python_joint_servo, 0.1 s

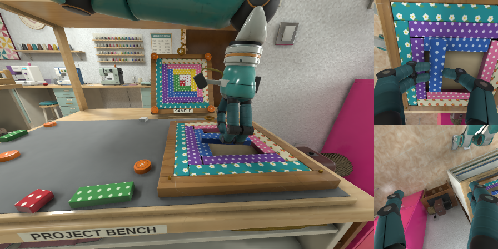R joints 97 126 -43 118 126 -109 -61, 294 -419 334, 0 0 -100, 0 100 0, 126, tips 0 -75 146, 12 74 147, -12 74 147. L joints 110 40 -83 100 -88 85 103, 453 22 61, -2 7 -100, 95 33 0, 21, tips 0 20 130, 12 -18 130, -12 -18 130. Torso joints 408. Base. Head 18 22. Camera 188 28 194, 88 28 -37, 30 -95 0
right.servo_j([1.690, 2.192, -0.742, 2.058, 2.206, -1.901, -1.066])
right.gripper.move(0.126)
right.move_thumb(0.000, -0.075, 0.146)
right.move_index(0.012, 0.074, 0.147)
right.move_middle(-0.012, 0.074, 0.147)
left.servo_j([1.928, 0.694, -1.448, 1.740, -1.538, 1.482, 1.791])
left.gripper.move(0.021)
left.move_thumb(0.000, 0.020, 0.130)
left.move_index(0.012, -0.018, 0.130)
left.move_middle(-0.012, -0.018, 0.130)
torso.move(0.408)
base.move(0.000, 0.000, 0.000)
head.move(0.309, 0.384)

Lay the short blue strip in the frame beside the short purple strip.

right.servo_j([1.691, 2.192, -0.742, 2.058, 2.207, -1.900, -1.065])
left.servo_j([1.932, 0.630, -1.451, 1.696, -1.549, 1.479, 1.829])
left.gripper.move(0.006)
left.move_thumb(0.000, 0.015, 0.127)
left.move_index(0.012, -0.013, 0.128)
left.move_middle(-0.012, -0.013, 0.128)
